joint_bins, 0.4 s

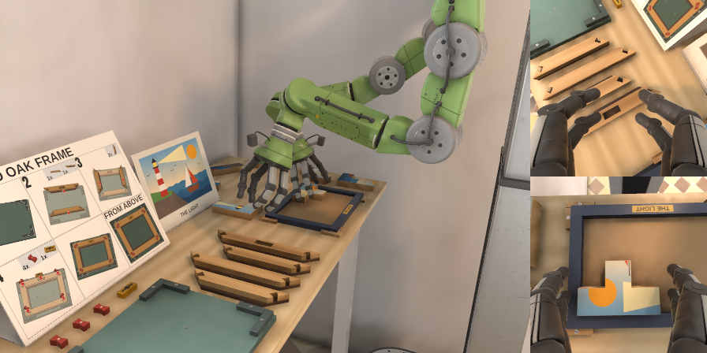R joints -13 14 23 38 141 126 58, 420 -95 39, -44 0 -90, 0 100 0, 126, tips 18 -73 146, 18 72 147, -18 77 145, -18 -78 145. L joints -5 -9 2 111 119 111 -64, 437 271 130, 24 40 -88, 86 -50 0, 49, tips 18 33 146, 18 -32 147, -18 -32 147, -18 32 147. Torso joints 844. Base. Camera -17 1226 570, 39 -86 -34, -91 -42 2

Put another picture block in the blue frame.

129 120 145 128 112 145 105 218 128 138 128 128 119 128 128 117 129 128 140 129 128 128 128 128 128 128 128 99 128 128 128 128 128 128 128 128 128 128 128 128 128 128 128 128
